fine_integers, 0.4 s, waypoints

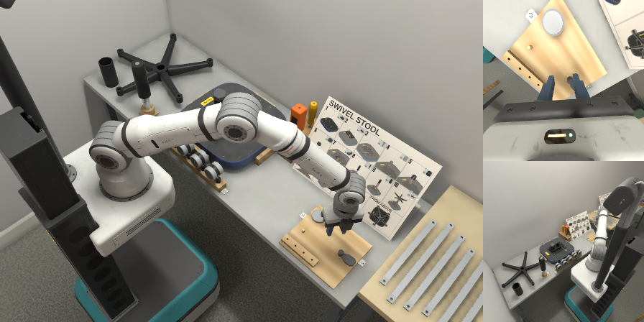R 435 -542 774, 0 1 -100, 83 -55 -1, 36. Base. Camera -239 -814 1965, 43 44 -79, 72 -70 0
43486,-54227,77443,-27589,-14784,-18,3588,0,0,0

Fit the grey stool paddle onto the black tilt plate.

42702,-58460,73610,-26653,-16594,24,3588,14,1,-1
